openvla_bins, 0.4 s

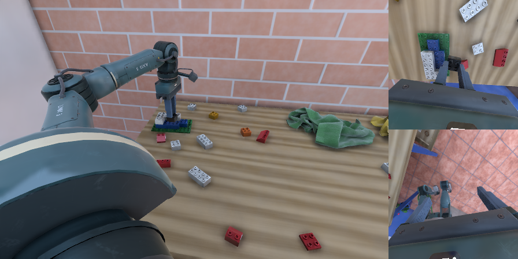R 420 225 -33, 0 82 57, 59 46 -67, 110. L -85 -64 701, 1 84 55, -30 53 -80, 24. Base. Head 54 34. Camera 445, 0 -82 -57

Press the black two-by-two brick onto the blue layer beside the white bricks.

128 128 128 128 128 128 255 109 116 157 129 96 107 0 128 128 128 128 128
